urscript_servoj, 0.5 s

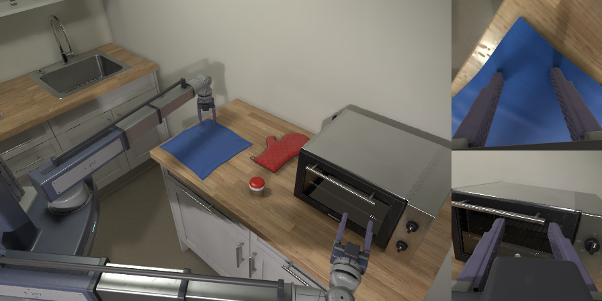R joints 8 186 216 92 -71 -91, 953 -68 1178, 45 89 3, 89 -45 0, 53. L joints 52 161 192 0 -90 -143, 512 764 932, 0 -1 -100, 100 -2 0, 58. Torso joints 681. Camera 625 -594 1905, -2 76 -65, 100 -2 -5
servoj([0.1391, 0.186, 0.216, 1.6034, -1.2388, -1.5796]) # right
rq_move(85) # right
servoj([0.9112, 0.161, 0.192, 0.0028, -1.5742, -2.5041]) # left
rq_move(70) # left
set_torso([0.681])

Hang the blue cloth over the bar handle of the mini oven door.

servoj([0.1387, 0.186, 0.217, 1.6049, -1.2384, -1.5799]) # right
servoj([0.9111, 0.162, 0.192, 0.0035, -1.5748, -2.5040]) # left
set_torso([0.669])
